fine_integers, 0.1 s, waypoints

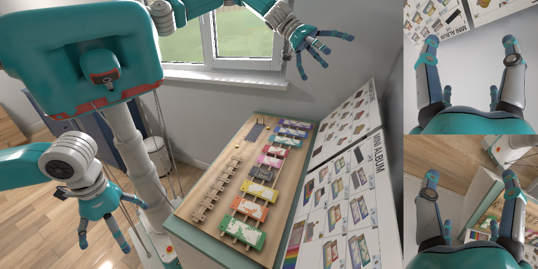R 456 -160 211, 0 0 -100, 0 100 0, 126, tips 0 -73 123, 72 0 123, 0 72 123, -72 0 123. L 549 530 435, 84 -1 -55, -31 81 -49, 126, tips 0 73 123, 73 0 123, 0 -73 123, -73 0 123. Base. Camera 814 -109 611, -70 44 -56, 60 79 -13
45552,-16032,21084,-10,-31384,13,12610,0,-7258,12321,7238,0,12328,0,7239,12327,-7237,0,12328,54903,53050,43487,-6602,20715,-3709,12610,0,7270,12313,7279,0,12308,0,-7278,12309,-7280,0,12308,0,0,0

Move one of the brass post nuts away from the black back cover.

45619,-16088,21110,-12,-31396,13,12610,0,-7253,12323,7235,0,12329,0,7235,12329,-7235,0,12329,51066,56851,42001,-11729,20444,-3717,12610,0,7274,12311,7282,0,12307,0,-7282,12307,-7282,0,12307,-82,3,-6
